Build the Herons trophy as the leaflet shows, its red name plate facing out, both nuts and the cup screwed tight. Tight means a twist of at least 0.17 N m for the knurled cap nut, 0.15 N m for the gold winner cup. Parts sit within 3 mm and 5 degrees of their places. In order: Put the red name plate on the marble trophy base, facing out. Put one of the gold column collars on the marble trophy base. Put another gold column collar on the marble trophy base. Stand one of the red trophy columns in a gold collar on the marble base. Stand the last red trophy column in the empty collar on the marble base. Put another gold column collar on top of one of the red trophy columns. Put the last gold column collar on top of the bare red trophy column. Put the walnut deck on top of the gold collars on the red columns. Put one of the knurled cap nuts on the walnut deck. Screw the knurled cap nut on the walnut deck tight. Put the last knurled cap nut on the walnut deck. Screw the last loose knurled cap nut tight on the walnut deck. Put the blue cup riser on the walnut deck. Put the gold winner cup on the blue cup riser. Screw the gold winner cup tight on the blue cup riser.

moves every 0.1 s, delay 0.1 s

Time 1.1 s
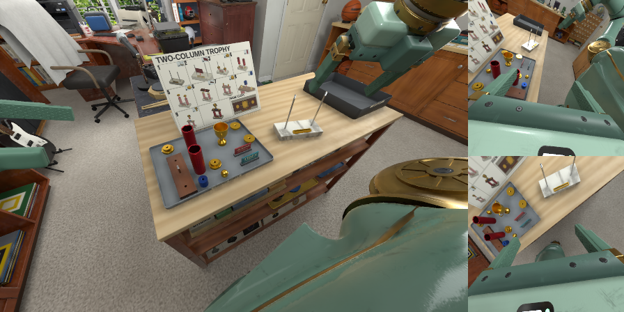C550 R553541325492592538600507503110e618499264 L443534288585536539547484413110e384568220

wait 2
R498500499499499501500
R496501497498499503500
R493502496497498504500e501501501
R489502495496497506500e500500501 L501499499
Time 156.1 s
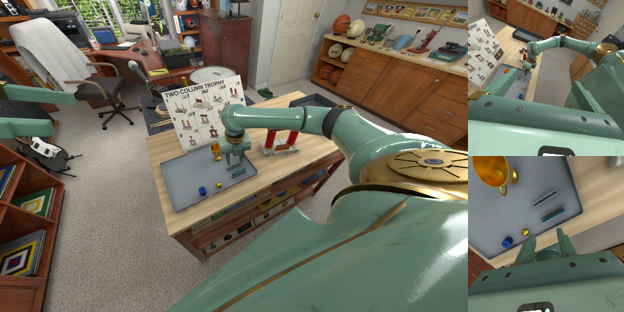C550 R499629347500600500597500526042e571566333 L434535301585536539547484413110e378556221

R478518485500482500505
R478519485500482500500
R479519485500482500497
R480519487500482500500
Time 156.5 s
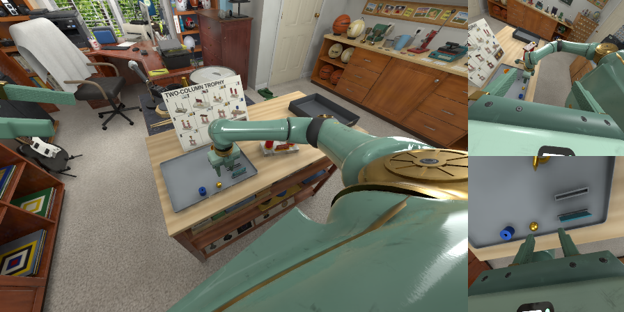C550 R489637340500600500586500552047e562573333 L434535301585536539547484413110e378556221

R482519489501483501500
R490519493501488501500
R498517497500493500500
R501509499500496500500
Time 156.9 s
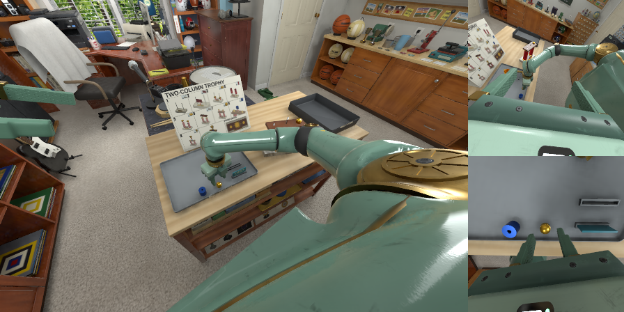C550 R483646336500600500572500569044e555579331 L434535301585536539547484413110e378556221

R501502500
R500499500
hold
hold
R499507500
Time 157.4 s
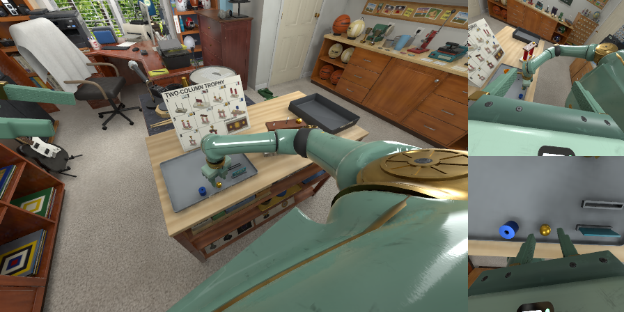C550 R483647336500600500571500571044e554580330 L434535301585536539547484413110e378556221

R498515499
R498516499
R499513499
R501507500
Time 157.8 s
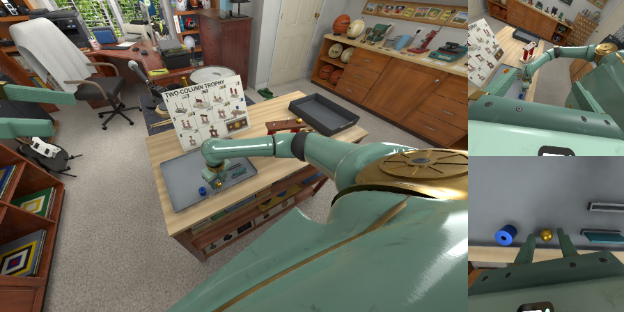C550 R482653336500600500571500571044e553583329 L434535301585536539547484413110e378556221

R500502499
hold
R500500500500500501460
R500499500500500500460
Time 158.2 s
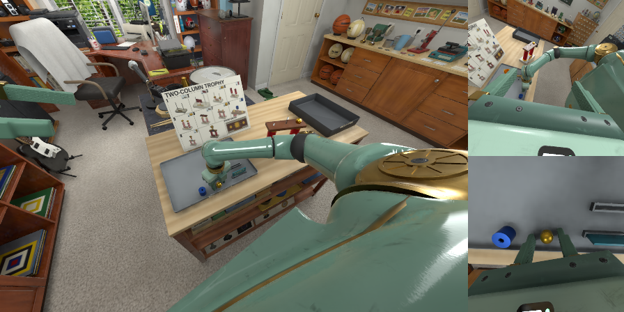C550 R482654336500600500571500571044e553584328 L434535301585536539547484413110e378556221

R501499500500500500461
hold
hold
hold
R500485500
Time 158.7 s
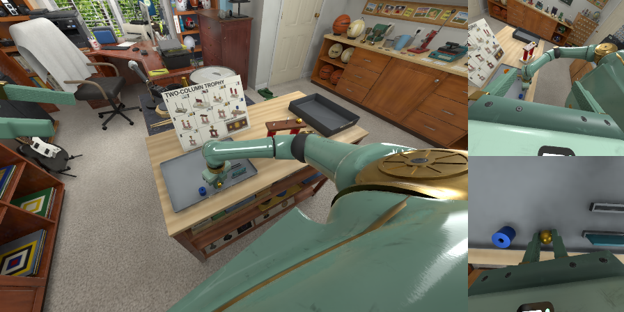C550 R482654336499600500571500571023e553584328 L434535301585536539547484413110e378556221

R503470501
R515466509
R528468518
R537471524
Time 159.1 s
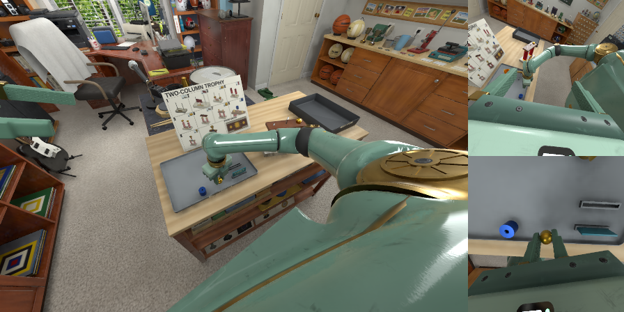C550 R485645338499600501571500571023e557579331 L434535301585536539547484413110e378556221

R540474527
R540476527
R540476526
R541476526
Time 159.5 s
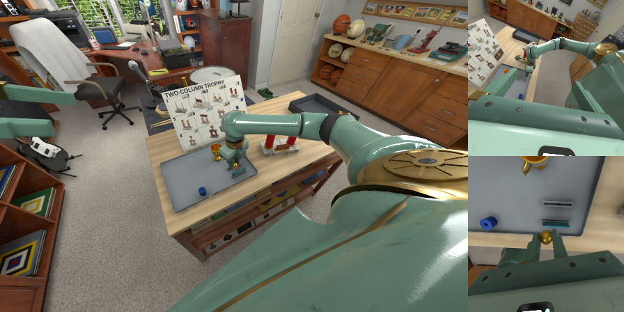C550 R502633349499600500571500571023e572569332 L434535301585536539547484413110e378556221

R541475527
R540476527
R540476527
R540476527
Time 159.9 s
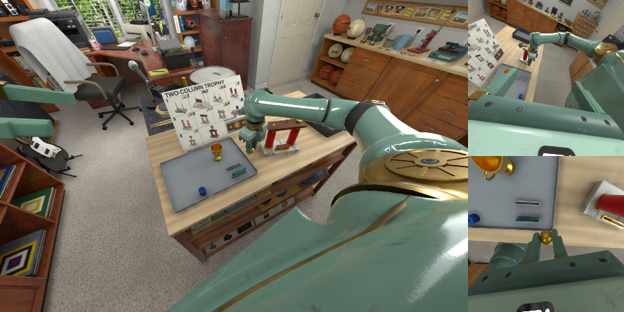C550 R520622361499600500571501571023e585560330 L434535301585536539547484413110e378556221

R540476526
R540476526501500500500
R540476526
R540476526
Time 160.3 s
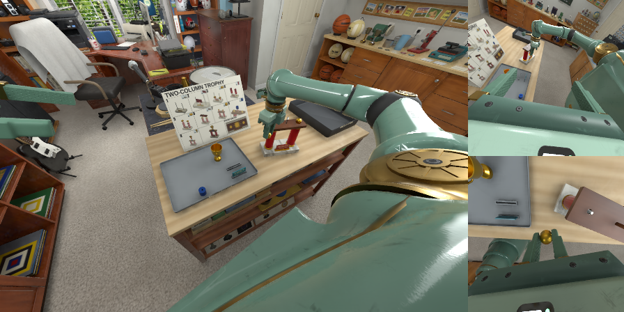C550 R537612373499600500571500571023e593553326 L434535301585536539547484413110e378556221

R537480524
R524496516
R510510507
R502510502
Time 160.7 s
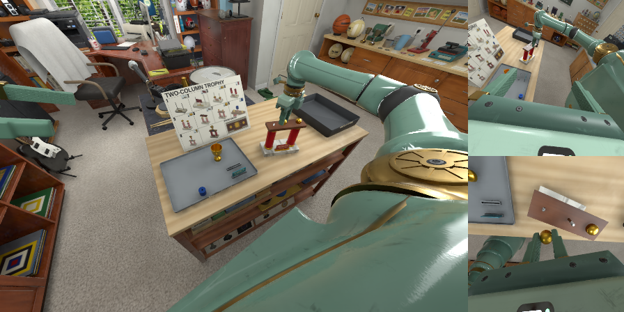C550 R552605383499600500571501571023e596550325 L434535301585536539547484413110e378556221

R500504500
R500500499
hold
hold
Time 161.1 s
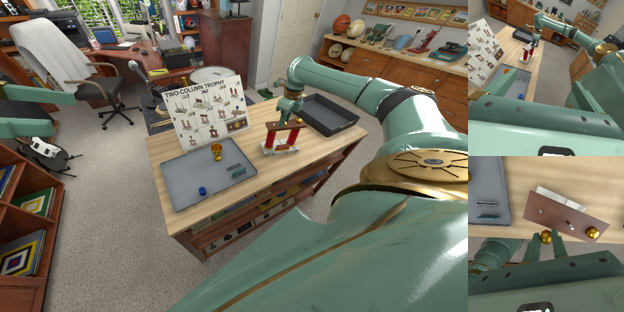C550 R553608384500600500571500571023e596550325 L434535301585536539547484413110e378556221

hold
R490500509
R480500518
R480501518500500500500
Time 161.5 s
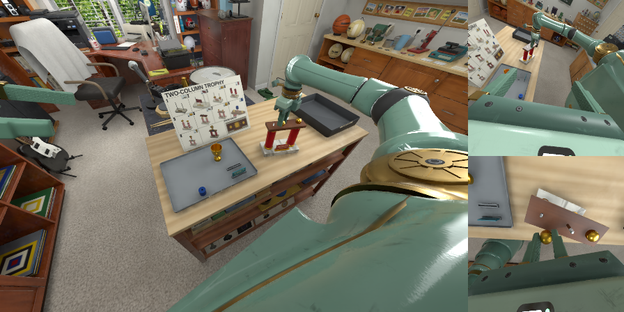C549 R550608387500600500571500571023e594551326 L434535301585536539547484413110e377556221

R486503512
R493505506
R498507501
R500509500
